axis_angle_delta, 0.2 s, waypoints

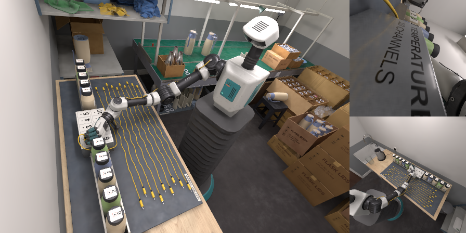R 748 -318 116, 95 -19 -27, 25 94 25, 0, tips 17 37 106, 19 56 107, 6 45 62, -10 43 56, -22 42 51. Base. Camera 921 253 870, -61 -40 -68, -68 70 21

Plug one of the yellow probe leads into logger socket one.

position: -0.3 0.2 -1.0; rotation: -0.54 -0.84 0.00 3.5; thumb: 0.7 2.3 -1.6; index: 0.5 -2.1 -1.5; middle: 0.0 0.0 0.0; ring: 0.0 0.0 0.0; little: 0.0 0.0 0.0
base: 0.0 0.0 0.0
